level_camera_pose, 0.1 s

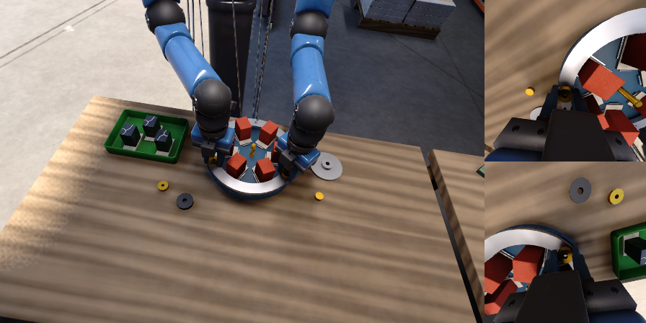R -31 576 381, 0 100 1, -97 0 25, 28. L 171 576 351, 0 100 0, -67 0 74, 28. Base. Camera 673, 7 83 55, 100 -8 0
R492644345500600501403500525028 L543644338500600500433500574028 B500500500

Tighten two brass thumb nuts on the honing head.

R492644344500600500427500568017 L543644338500600500475500597017
